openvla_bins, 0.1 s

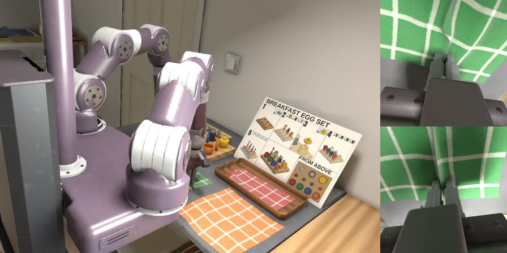R -7 205 1142, -12 91 41, 75 -18 63, 11. L -127 133 1266, -12 91 40, -75 18 -64, 7. Base. Camera 1474, 11 -90 -42

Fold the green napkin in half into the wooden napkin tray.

129 128 129 127 127 128 54 128 128 128 128 128 128 20 128 128 128
